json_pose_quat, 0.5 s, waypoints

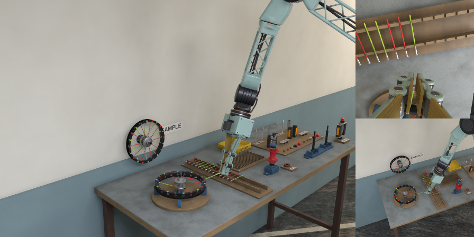R 780 -127 86, 24 28 -93, -54 83 11, 5. Base. Camera 802 1319 733, 12 -95 -28, -99 -12 0
{"arm": {"position": [0.780, -0.127, 0.086], "rotation": [0.159, -0.268, 0.945, 0.104], "gripper": 0.005}, "base": [0.000, 0.000, 0.000]}

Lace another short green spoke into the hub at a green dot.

{"arm": {"position": [0.781, -0.128, 0.086], "rotation": [0.157, -0.244, 0.951, 0.104], "gripper": 0.000}}
